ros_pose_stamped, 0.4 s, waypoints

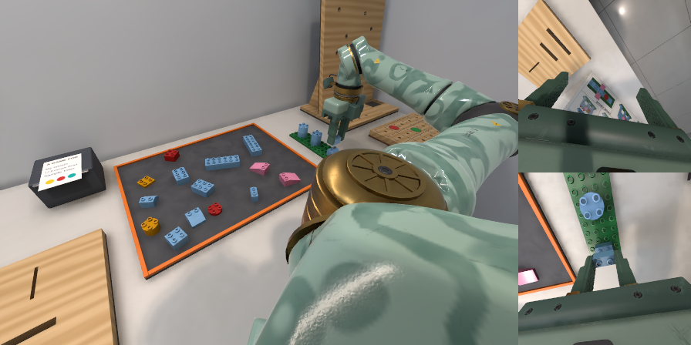R 154 -677 65, -1 -1 -100, -64 -77 1, 31. L 511 110 236, 1 0 -100, 0 100 0, 110. Base. Head -73 39. Camera 207 -82 389, 23 -74 -64, -96 -29 0
right_pose: {position: {x: 0.1541, y: -0.6771, z: 0.0649}, orientation: {x: 0.940, y: -0.340, z: -0.003, w: 0.007}}
right_gripper: {position: 0.0306}
left_pose: {position: {x: 0.5105, y: 0.1100, z: 0.2360}, orientation: {x: -0.001, y: 1.000, z: -0.002, w: 0.003}}
left_gripper: {position: 0.1100}
base: {forward: 0.0000, left: 0.0000, turn_left: 0.000}
head: {pan: -1.273, tilt: 0.688}

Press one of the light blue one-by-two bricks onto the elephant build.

right_pose: {position: {x: 0.1538, y: -0.6774, z: 0.0497}, orientation: {x: 0.939, y: -0.344, z: -0.002, w: 0.007}}
right_gripper: {position: 0.0014}
left_pose: {position: {x: 0.5107, y: 0.1103, z: 0.2360}, orientation: {x: 0.000, y: 1.000, z: 0.000, w: 0.000}}
base: {forward: -0.0004, left: -0.0003, turn_left: 0.000}
head: {pan: -1.268, tilt: 0.688}
